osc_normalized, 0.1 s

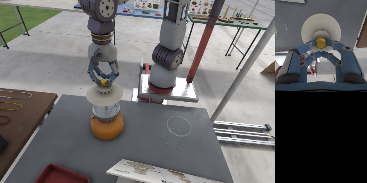R 594 -268 274, 0 0 -100, -2 -100 0, 21, tips 19 -18 146, 18 19 146, -18 6 142, -18 -6 142. Base. Camera 1047 -144 623, -75 0 -66, -6 99 8

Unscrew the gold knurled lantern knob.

[0.010, -0.022, 0.000, -0.002, 0.001, 0.335, 0.90, 0.000, 0.000, 0.000, 0.000, 0.000, 0.000, 0.000, 0.000, 0.000, 0.000, 0.000, 0.000, 0.000, 0.000, 0.000]
